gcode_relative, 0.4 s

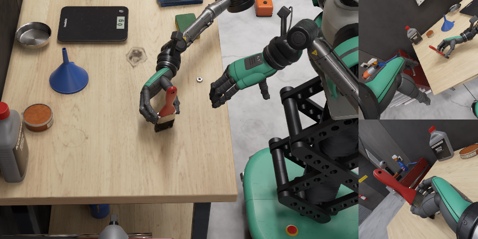R 550 197 87, -34 91 -25, 93 37 5, 45, tips 15 17 124, 21 77 125, 4 77 125, -13 77 122, -28 73 109. L 384 321 284, 0 0 -100, -100 0 0, 96, tips 15 12 123, 21 -106 124, 4 -106 125, -13 -107 122, -28 -104 102. Camera 582 1242 1271, -4 -65 -76, -100 4 3

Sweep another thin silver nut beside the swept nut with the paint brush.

T1 G91 G1 X-15.9 Y-19.1 Z18.1 A-2.9 B0.3 C-4.9 S30.0
